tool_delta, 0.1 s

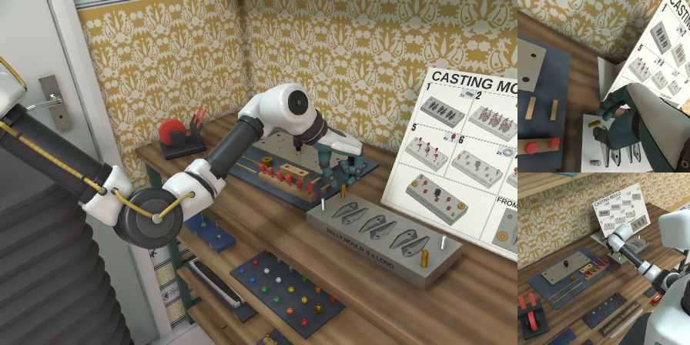R 129 448 749, 5 100 -1, 96 -4 26, 17, tips 15 31 124, 23 63 126, 6 63 125, -10 40 66, -21 39 60. Base. Camera 522, -5 48 87, 99 10 0

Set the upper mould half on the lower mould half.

R500500487500500500501t500500500i500500500m500500500r500500500l500500500 B500500500
